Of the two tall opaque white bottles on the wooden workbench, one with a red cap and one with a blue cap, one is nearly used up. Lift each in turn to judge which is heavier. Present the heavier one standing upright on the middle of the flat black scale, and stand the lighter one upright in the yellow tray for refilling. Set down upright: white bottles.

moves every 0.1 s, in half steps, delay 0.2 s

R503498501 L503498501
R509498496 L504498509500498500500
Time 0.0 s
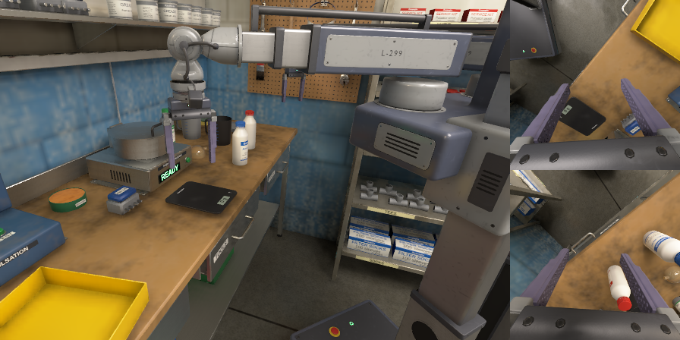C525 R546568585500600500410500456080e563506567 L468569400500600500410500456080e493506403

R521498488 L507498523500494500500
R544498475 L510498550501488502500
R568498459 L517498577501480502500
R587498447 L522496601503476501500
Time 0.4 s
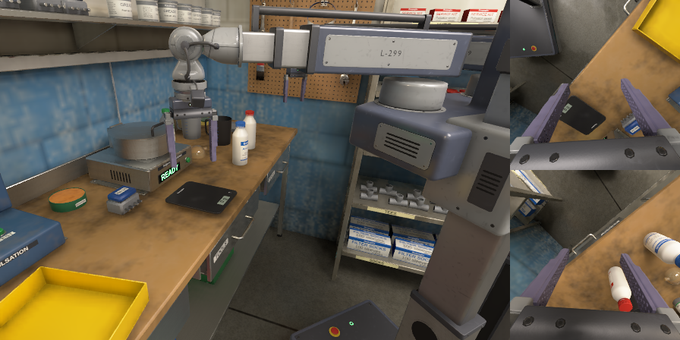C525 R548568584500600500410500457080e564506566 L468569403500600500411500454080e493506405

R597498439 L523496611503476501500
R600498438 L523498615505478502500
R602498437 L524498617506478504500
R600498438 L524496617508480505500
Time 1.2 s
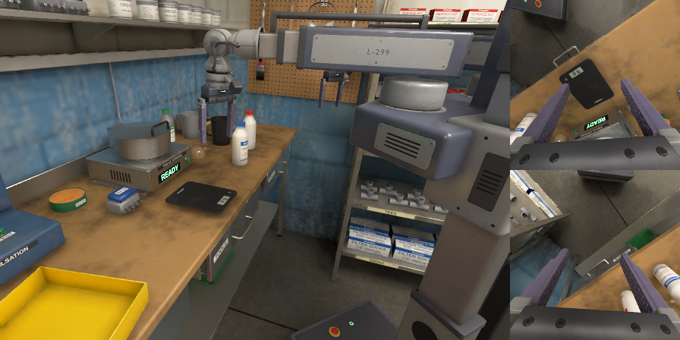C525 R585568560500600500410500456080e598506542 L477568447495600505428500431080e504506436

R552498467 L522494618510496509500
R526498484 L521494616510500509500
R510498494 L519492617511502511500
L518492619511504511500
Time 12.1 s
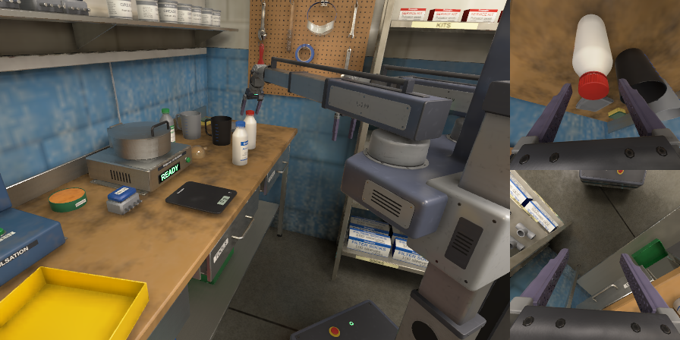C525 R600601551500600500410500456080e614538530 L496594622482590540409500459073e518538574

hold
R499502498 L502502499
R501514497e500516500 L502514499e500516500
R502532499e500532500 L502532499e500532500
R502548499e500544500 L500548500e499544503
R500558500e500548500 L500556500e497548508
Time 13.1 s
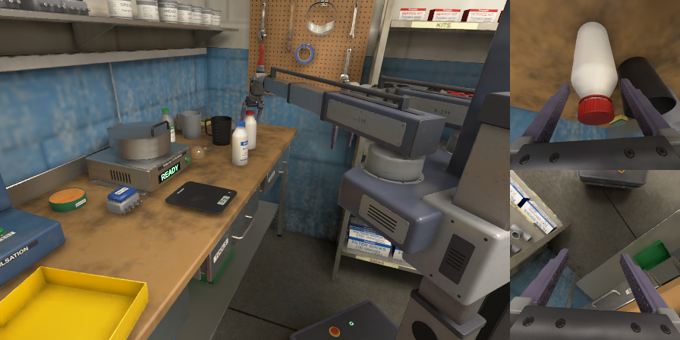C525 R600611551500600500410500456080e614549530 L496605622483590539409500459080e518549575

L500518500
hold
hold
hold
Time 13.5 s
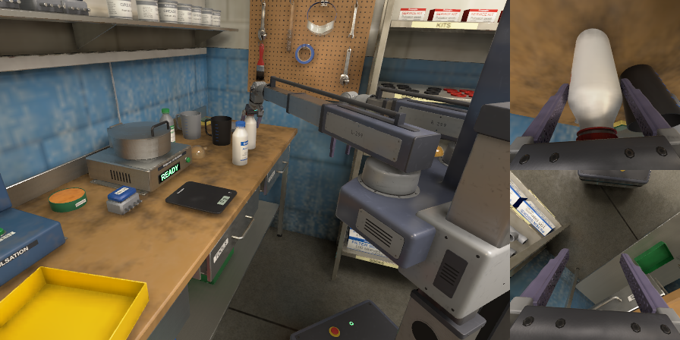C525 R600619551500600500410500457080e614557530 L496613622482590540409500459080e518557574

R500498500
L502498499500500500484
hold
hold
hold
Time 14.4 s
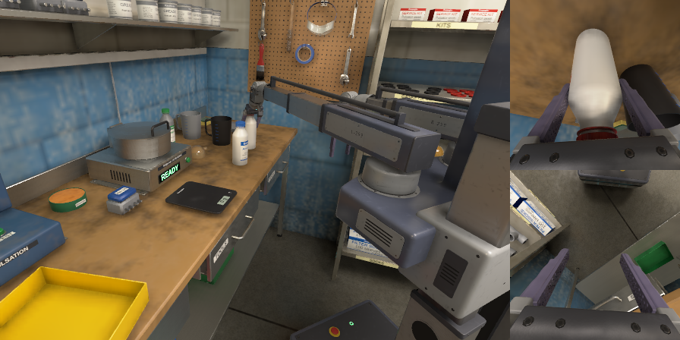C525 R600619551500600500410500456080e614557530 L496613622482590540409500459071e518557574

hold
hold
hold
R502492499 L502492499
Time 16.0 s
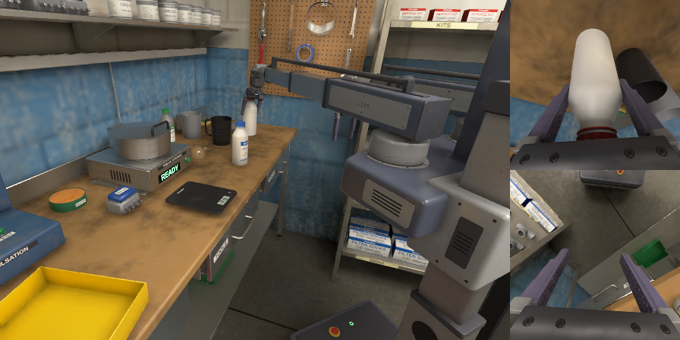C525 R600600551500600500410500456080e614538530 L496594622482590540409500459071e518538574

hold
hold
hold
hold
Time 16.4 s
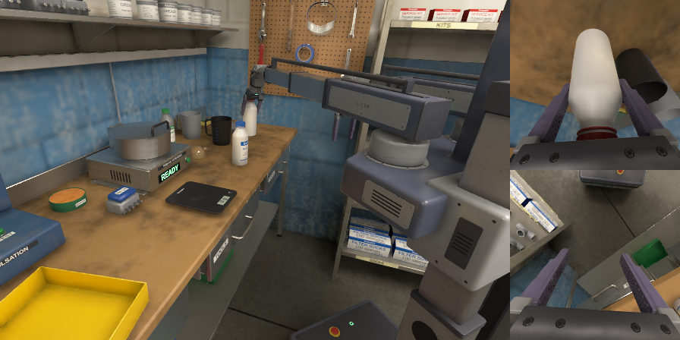C525 R600601551500600500410500456080e614538530 L496594622482590540409500459071e518538574

hold
hold
R501500497 L502498499
R501510497e500512500 L502508499e502512499
R502526499e500528500 L501524497e502528499
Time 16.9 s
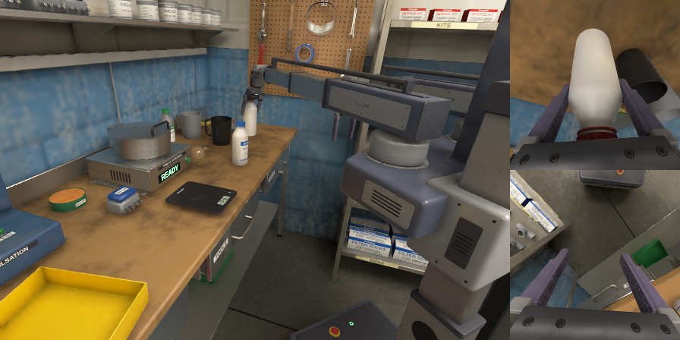C525 R600601551500600500410500456080e614538530 L496594622482590540409500459071e518538574

R500544500e500540500 L501542497e499540503
R500556500e500548500 L499554498e498548505
R499560498e500548500 L500558500e497548508
R502558499e500548500 L500556500e498548505
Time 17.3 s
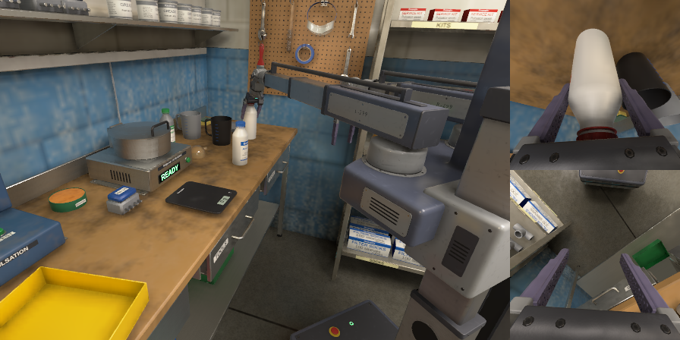C525 R600607551500600500410500456080e614543530 L496601622482590540409500459071e518543574

R502556499e500548500 L502552499e500548500
R502546499e500548500 L501542497e503548492
R501530497e500532500 L501524497e503532492
hold
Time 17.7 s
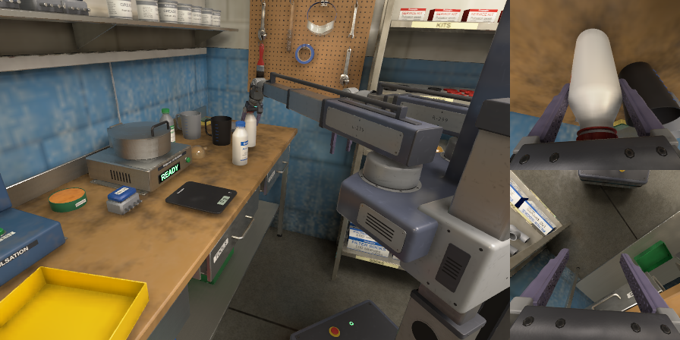C525 R600617551500600500410500456080e614553530 L496611622483590539409500459071e518553575

hold
hold
R500498500
hold
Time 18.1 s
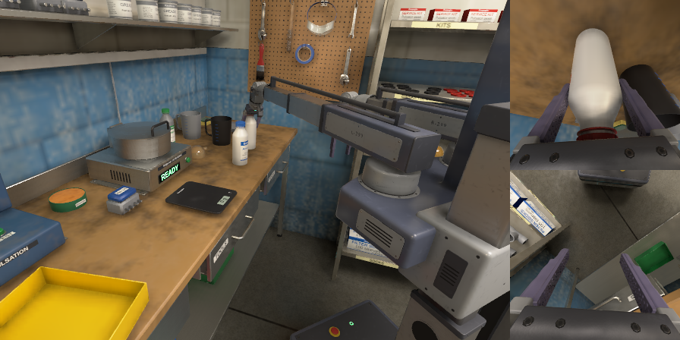C525 R600620551500600500410500457080e614557530 L496613621482590540409500459071e518557573

R500498500 L500498500500500500510
hold
hold
hold
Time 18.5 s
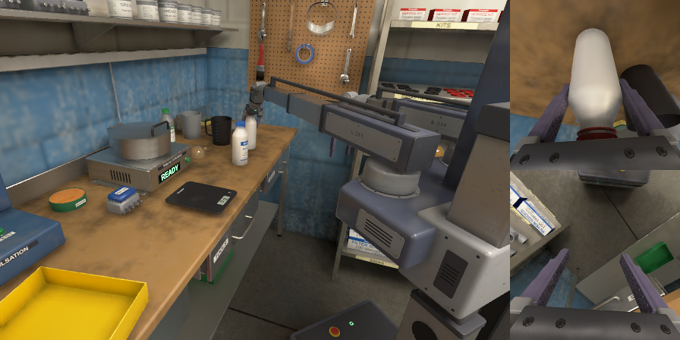C525 R600620551500600500410500456080e614557530 L496613622482590540409500459071e518557574

hold
hold
L503498497
L507496484
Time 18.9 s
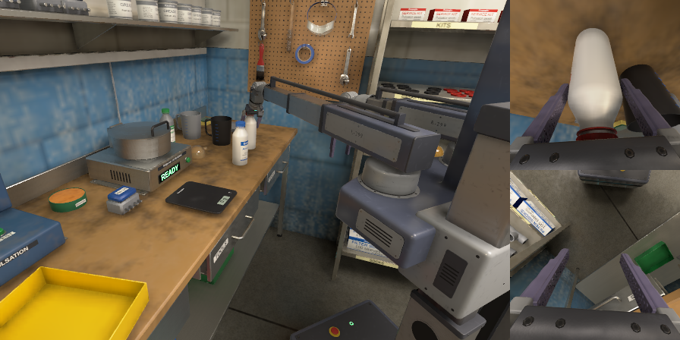C525 R600620551500600500410500456080e614557530 L496613622482590540409500459080e518557574

L516496468
L523496448
L531496437
L536498433500498500500
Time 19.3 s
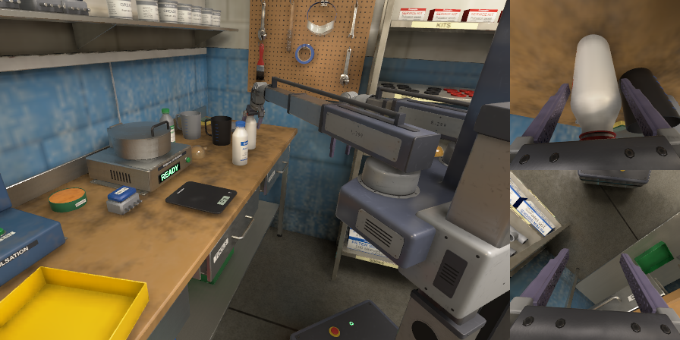C525 R600620551500600500410500456080e614557530 L498613618482590540409500459080e519557571

L542498430500494500500
L546498425500492500500
L551498414500490500500
L549498404500490500500
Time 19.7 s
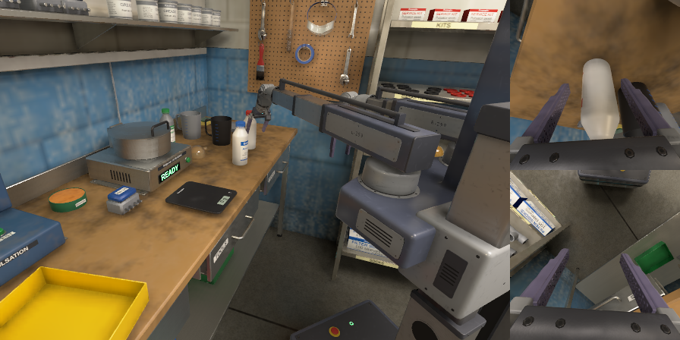C525 R600620551500600500410500456080e614557530 L506613604481590540410500457080e527557558

L546498401500492500500
L537498396500492500500
L528498393500490500500
L509498394500488500500
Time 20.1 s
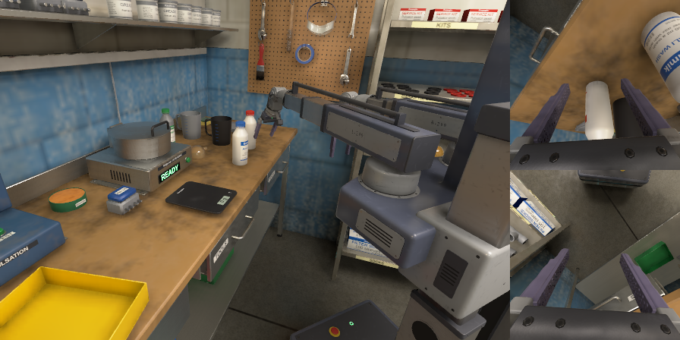C525 R600620551500600500410500456080e614557530 L515613585478589539412500452080e538557540

L487500400500490500500
L459500411497492499500
L438500423498494501500
L424498441
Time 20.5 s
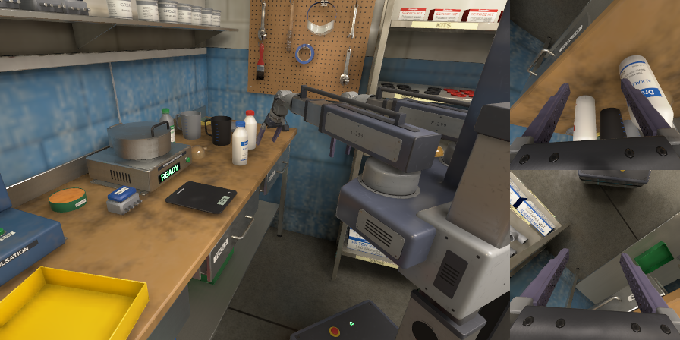C525 R600619551500600500410500456080e614557530 L516613564476589538416500445080e542557520

L424498458500500500500
L442498477
L463498488
hold
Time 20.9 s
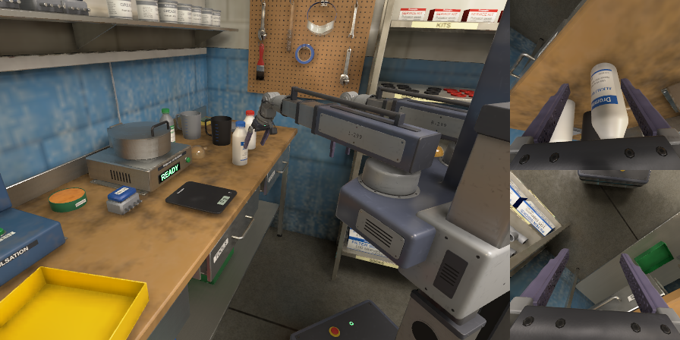C525 R600619551500600500410500457080e614557530 L501613553475590537417500444080e532557509

L496498500
hold
hold
L495498508
L486498518
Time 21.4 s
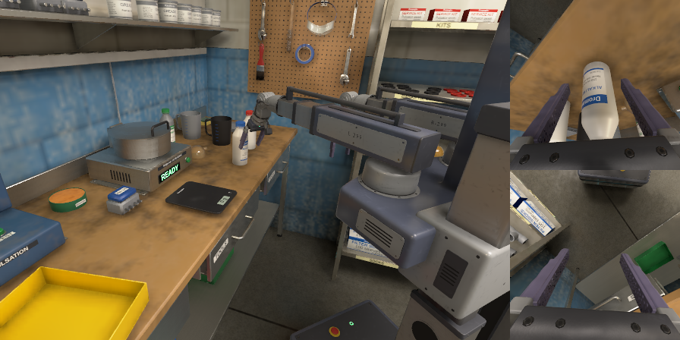C525 R600620551500600500410500456080e614557530 L498613552475590537417500444080e528557508

L473498536
L465498548
L461498556
L461498556
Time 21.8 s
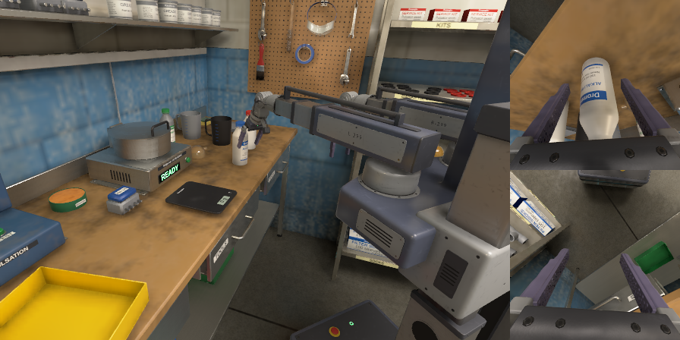C525 R600619551500600500410500456080e614557530 L495613556475590537417500444080e525557512

L470498544
L481498529
L492498512
hold
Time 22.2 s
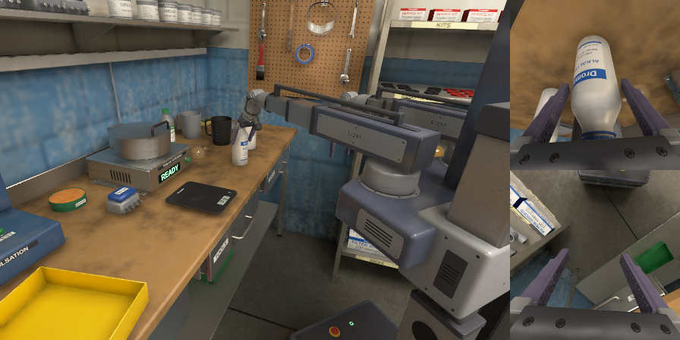C525 R600620551500600500410500456080e614557530 L488613565475590537417500444080e517557523

L500498500500500500484
hold
hold
hold
hold
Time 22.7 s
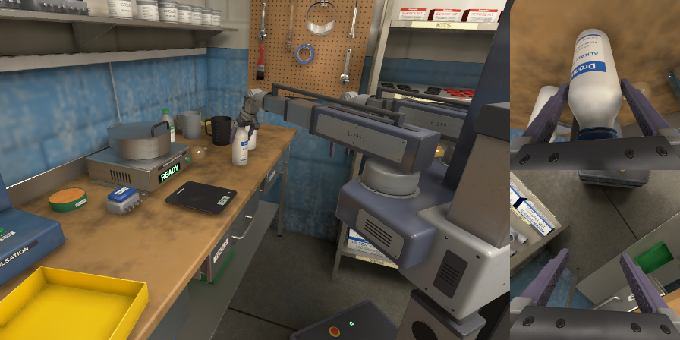C525 R600620551500600500410500456080e614557530 L486613568475590536417500444080e516557525

hold
hold
hold
L502498499500500500492
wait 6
R500494500 L502494499
R500482500e500482500 L502480499e501482497
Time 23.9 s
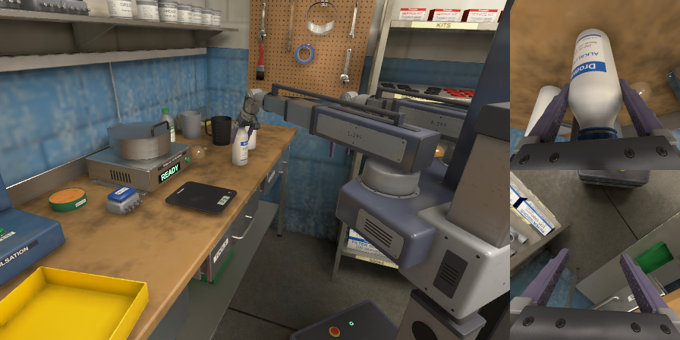C525 R600620551500600500410500456080e614557530 L486613568475590536417500444071e516557525

R502464499e500466500 L502462499e501466497
R501446497e500456500 L501446497e502456495
R501438497e500452500 L501434497e506452489
R502436499e500452500 L501434497e506452489
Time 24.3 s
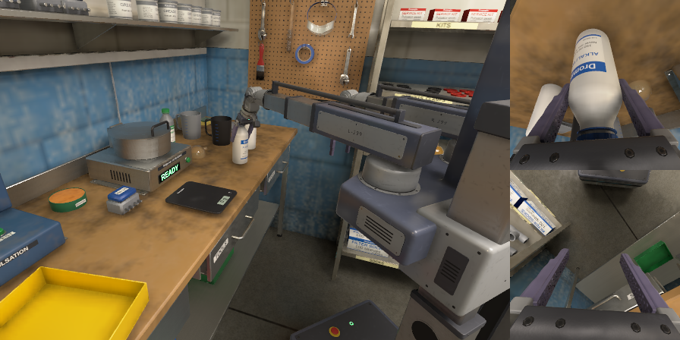C525 R600616551500600500410500456080e614554530 L487610568476590536417500444071e516554525

R502438499e500454500 L502438499e504454494
R502444499e500454500 L502444499e500454500
R500456500e500458500 L502456499e496458506
R500474500
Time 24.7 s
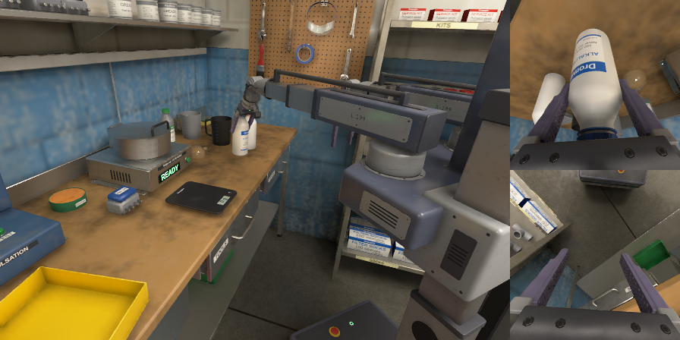C525 R600606551500600500410500456080e614543530 L487599568474589538417500444071e517543523

hold
hold
hold
hold
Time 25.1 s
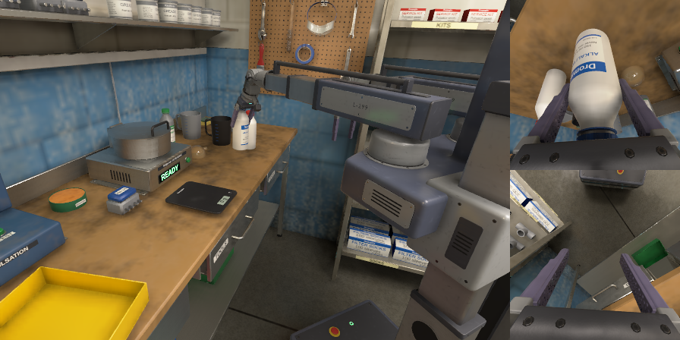C525 R600601551500600500410500456080e614538530 L487594568475590537417500444071e516538524

hold
hold
hold
hold
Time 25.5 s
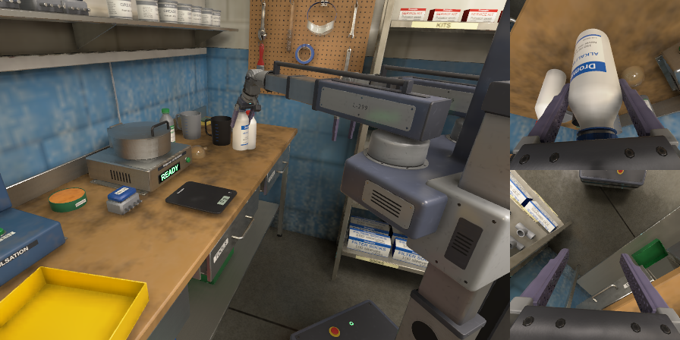C525 R599601551500600500410500456080e614538530 L487594568475590537417500444071e516538524

hold
L498496488
L493496475500496500500
L482496453500492500500
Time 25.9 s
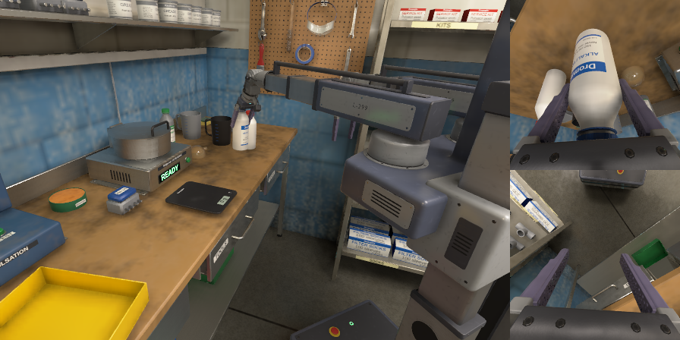C525 R599601551500600500410500456080e614538530 L487594568475590537417500444071e516538524

L475496435500488500500
L469496413500486500500
L463496398500484500500
L458496392500482500500
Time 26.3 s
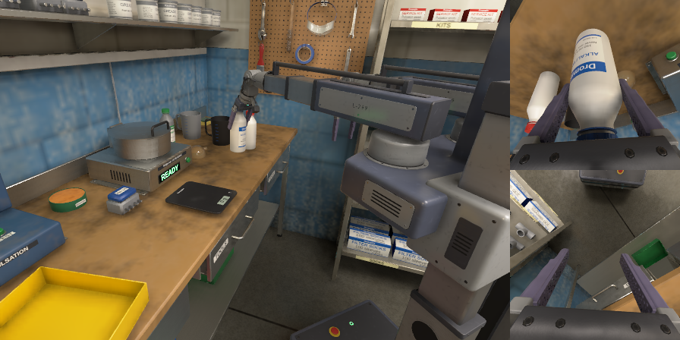C525 R599601551500600500410500456080e614538530 L483594560474590536420500440071e515538517

L458496392500482500500
L459496394498482501500
L461496393498482501500
L461496393500482500500
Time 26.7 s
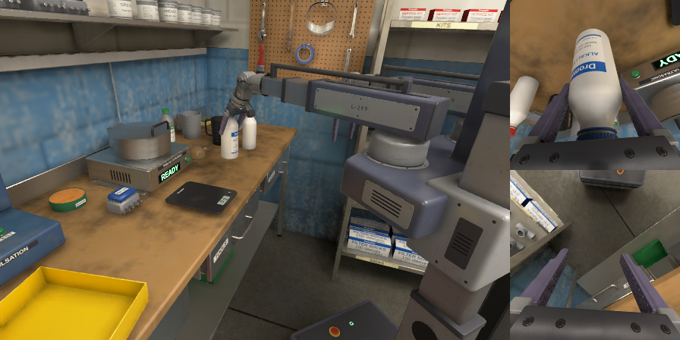C525 R599601551500600500410500457080e614538530 L475594539470590533428501431071e511538500

L458496392500480500500
L459496394500480500500
L459496394498480501500
L461496393498480501500
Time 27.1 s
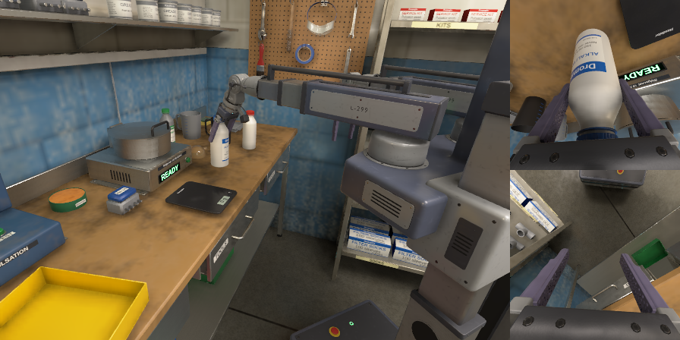C525 R599601551500600500410500456080e614538530 L467594517466590528437501422071e508538484

L462496395500480500500
L465496404500482500500
L470496422500486500500
L479496444498490501500
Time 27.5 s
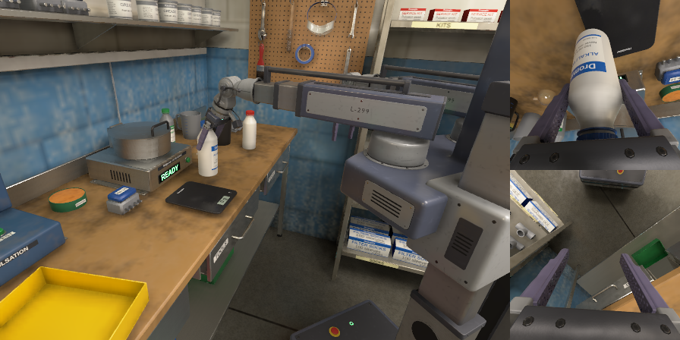C525 R599601551500600500410500456080e614538530 L459594498462590524447500415071e504538468

L489496466500494500500
L496496484500496500500
L500496496
hold
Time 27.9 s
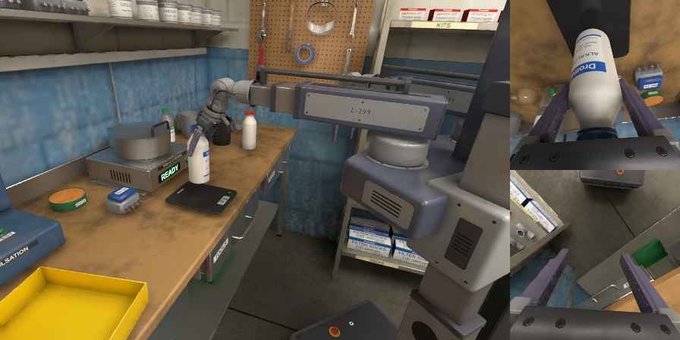C525 R599601551500600500410500457080e614538530 L453594483460590520455500411071e501538460

hold
R502504499 L503502501
R502516499e500518500 L502514499e500518500
R502534499e500534500 L502532499e498534501
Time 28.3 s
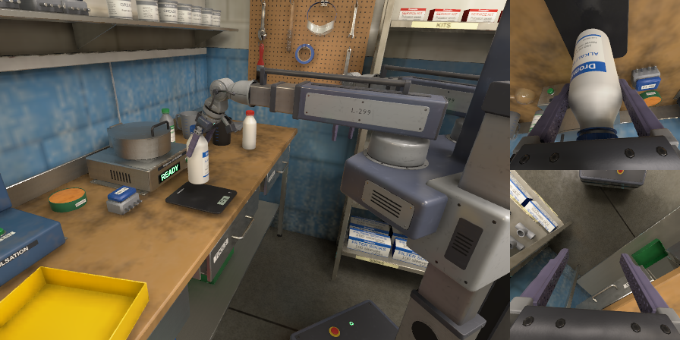C525 R599601551500600500410500456080e614538530 L453594482460589520456500410071e501538459

R502548499e500544500 L502546499e496544501
R503556501e500550500 L503554501e495550504
R503554501e500548500 L503552501e497548503
R503544501e500546500 L502540499e502546499
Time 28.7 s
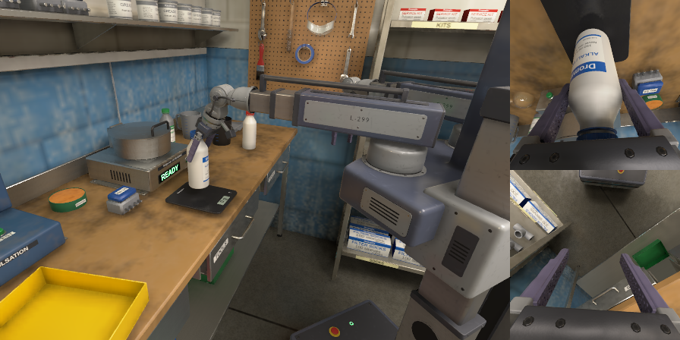C525 R600607551500600500410500456080e614544530 L453600482460590520456500410071e501544459

R502528499e500530500 L502524499e502530499
L502506499500500500500
hold
hold
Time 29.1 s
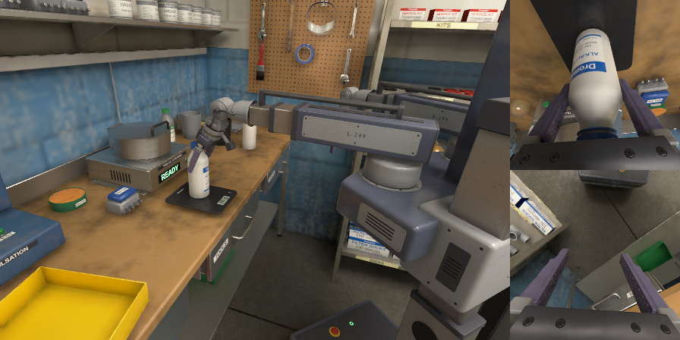C525 R600615551500600500410500456080e614553530 L453609483460589520456500410071e501553459

hold
L502498499499500498510
L500500500
hold
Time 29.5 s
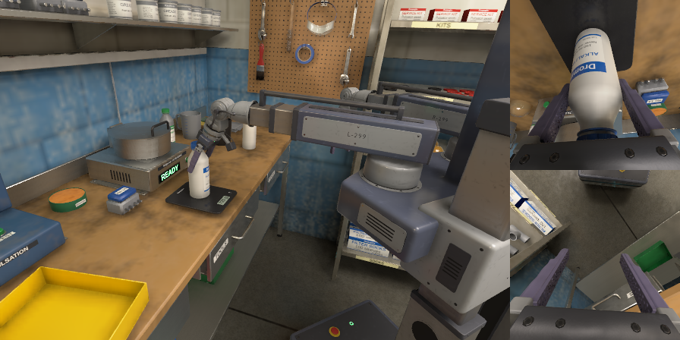C525 R600615551500600500410500457080e614553530 L453609482460589520456500410071e501553459

hold
hold
hold
L503498501
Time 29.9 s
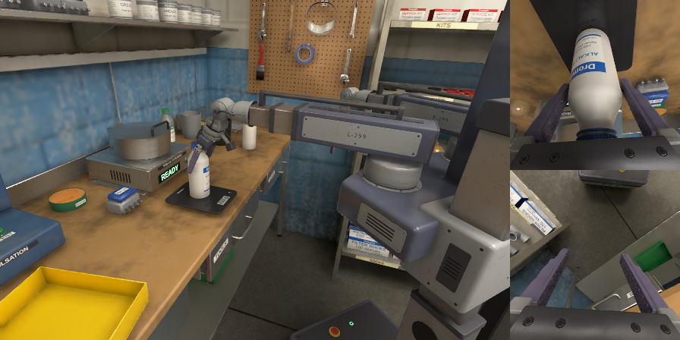C525 R600615551500600500410500456080e614553530 L453609482460590520456500410080e500553459

L509498496
L521498492
L540498482
L557498476
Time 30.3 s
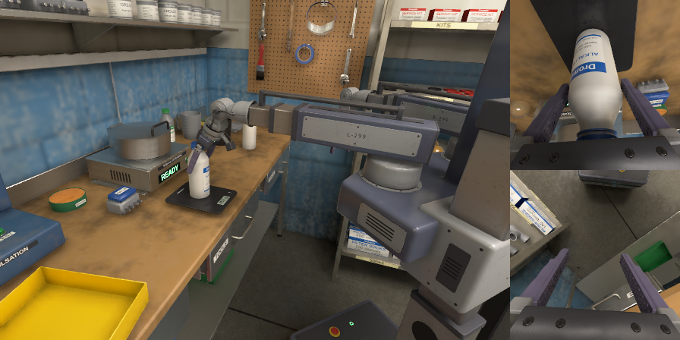C525 R600615551500600500410500456080e614553530 L453609482461590520456500410080e501553459

L567498485498502501500
L569498508498504501500
L570500537499508498500
L567502564499512496500
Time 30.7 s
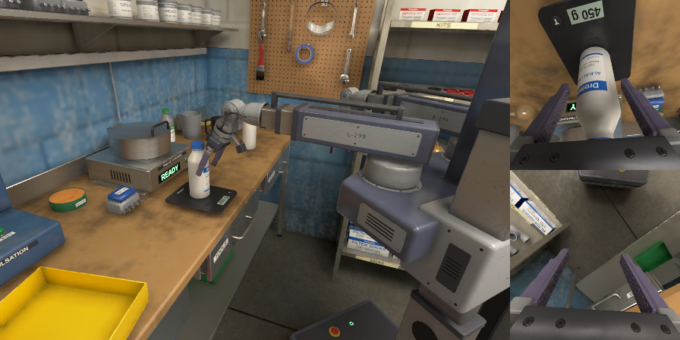C525 R600615551500600500410500456080e614553530 L462609479461590520456500410080e511553455

L559504587498516494500
L549504601498518494500
L542504608498520494500
L535504609496520495500
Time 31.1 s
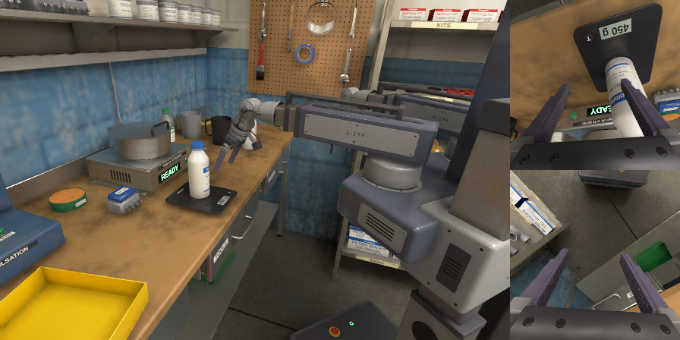C525 R600615551500600500410500456080e614553530 L477610490464591521449499414080e520553463

L531504610496520495500
L527504610498520494500
L527504610498520494500
L527504610498520494500
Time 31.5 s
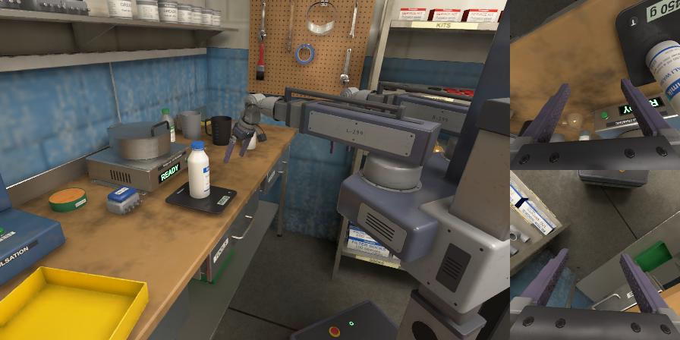C525 R600615551500600500410500456080e614553530 L484611512470592523438499422080e521553480

L529504609496518495500
L530502611497518497500
L527502610499518496500
L527502610499518496500
